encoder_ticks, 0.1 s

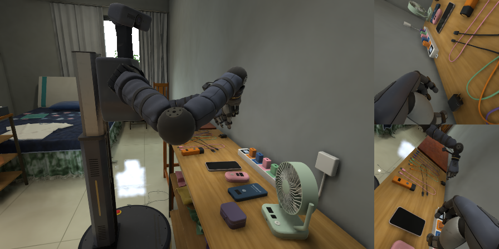R joints 53 63 -37 112 97 -80 -38, 473 -246 231, 12 -5 -99, 21 98 -2, 22, tips 15 21 124, 15 73 125, 7 44 74, -10 40 66, -21 39 60. L joints 38 33 -28 88 67 -70 -70, 625 197 94, 45 5 -89, -11 99 0, 27, tips 15 -18 124, 15 -76 125, 6 -43 74, -10 -40 66, -21 -39 60. Torso joints 676. Base. Camera 139 -950 442, 21 94 -28, 98 -21 3
2648,2759,1623,3325,3156,1138,1612,22,15,21,124,15,73,125,7,44,74,-10,40,66,-21,39,60,2485,2422,1734,3045,2809,1254,1247,27,15,-18,124,15,-76,125,6,-43,74,-10,-40,66,-21,-39,60,676,0,0,2048

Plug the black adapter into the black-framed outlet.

2626,2847,1671,3390,3249,1134,1673,23,15,21,124,15,73,126,7,44,74,-10,40,66,-21,39,60,2481,2396,1722,2990,2794,1307,1186,27,15,-18,124,15,-76,125,6,-43,74,-10,-40,65,-21,-39,60,676,0,0,2048
